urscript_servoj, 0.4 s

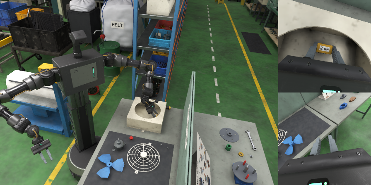R joints 79 83 -111 118 -4 -30 -88, 537 -467 238, 82 7 -57, 9 -100 0, 26. L joints 71 61 -118 104 -35 -52 -22, 478 505 52, 45 36 -82, 62 -78 0, 47. Torso joints 911. Base. Camera 1466 -517 1363, -62 51 -60, 61 79 4
servoj([1.3853, 1.4543, -1.9386, 2.0650, -0.0645, -0.5299, -1.5421]) # right
rq_move(195) # right
servoj([1.2445, 1.0709, -2.0634, 1.8089, -0.6041, -0.9061, -0.3775]) # left
rq_move(147) # left
set_torso([0.911])
set_base([0.000, 0.000, 0.0000])

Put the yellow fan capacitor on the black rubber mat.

servoj([1.3829, 1.4502, -1.9402, 2.0618, -0.0611, -0.5310, -1.5426]) # right
servoj([1.4366, 1.1317, -2.0024, 2.1032, -1.1012, -0.9217, -0.0114]) # left
rq_move(169) # left
set_torso([0.912])
set_base([0.000, 0.000, 0.0004])
